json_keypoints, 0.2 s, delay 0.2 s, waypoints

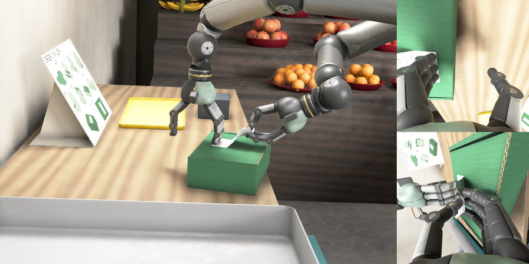R 520 73 900, 86 7 -50, -50 -4 -87, 0, tips 0 -8 145, 23 5 145, 0 8 148, -23 3 145. L 669 94 880, 4 0 -100, 100 8 4, 99, tips 0 60 145, 23 -58 147, 0 -57 147, -23 -58 147. Base. Camera 196 1544 1309, 29 -92 -27, -95 -32 4
{"right": {"points": [416.8, 64.1, 960.2, 525.3, 73.1, 908.7, 515.3, 72.3, 891.4], "thumb": [0.0, -8.3, 144.7], "index": [23.0, 5.0, 144.7], "middle": [0.0, 7.9, 147.5], "ring": [-23.0, 2.6, 144.8]}, "left": {"points": [664.4, 93.8, 999.8, 728.4, 99.1, 882.2, 610.0, 89.5, 877.5], "thumb": [0.0, 59.7, 144.9], "index": [23.0, -57.8, 146.7], "middle": [0.0, -56.9, 146.5], "ring": [-23.0, -57.9, 146.7]}, "base": [0.0, 0.0, 0.000]}

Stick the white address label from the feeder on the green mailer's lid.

{"right": {"points": [424.9, 64.5, 965.2, 537.3, 73.8, 918.8, 513.9, 72.2, 882.2], "thumb": [0.0, -19.7, 144.7], "index": [23.0, 18.8, 145.8], "middle": [0.0, 22.9, 145.7], "ring": [-23.0, 17.6, 145.9]}, "left": {"points": [643.4, 91.7, 992.5, 709.3, 97.1, 876.0, 590.6, 87.4, 869.4], "thumb": [0.0, 59.2, 144.5], "index": [23.0, -57.9, 146.5], "middle": [0.0, -57.6, 146.8], "ring": [-23.0, -58.2, 147.1]}, "base": [0.2, -0.5, 0.000]}
